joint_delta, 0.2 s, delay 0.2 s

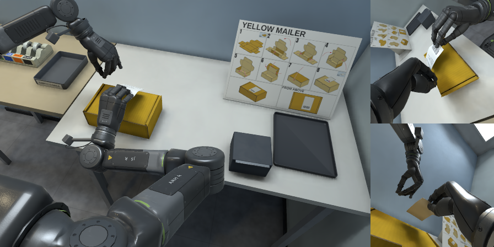R joints 66 23 -102 113 -55 -98 97, 505 -20 166, 96 1 -27, 27 0 96, 0, tips 15 43 124, 22 53 125, 4 52 125, -12 49 121, -27 50 109. L joints 90 21 -73 62 100 -82 -51, 580 74 162, 3 14 -99, 0 99 14, 0, tips 15 -41 124, 21 -51 125, 4 -49 125, -12 -51 122, -28 -89 109. Torso joints 254. Base. Camera -1 -347 712, 62 14 -77, 25 -97 3

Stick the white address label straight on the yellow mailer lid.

R487490494469490507521500t501517493i498490496m501492496r500500500l500500500 L499500500499500501499501t501497499i500502499m500501500r500499500l500499500 B500500500
